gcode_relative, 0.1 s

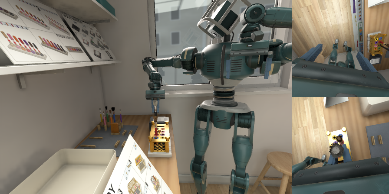R 378 -307 224, 45 22 -87, 44 -90 0, 15. L 402 112 432, 0 0 -100, 0 -100 0, 110. Base. Camera 1093 108 517, -81 -54 -24, -54 84 -6

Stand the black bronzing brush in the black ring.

T1 G91 G1 X0.0 Y0.0 Z-6.9 A0.0 B0.0 C0.0 S0.3
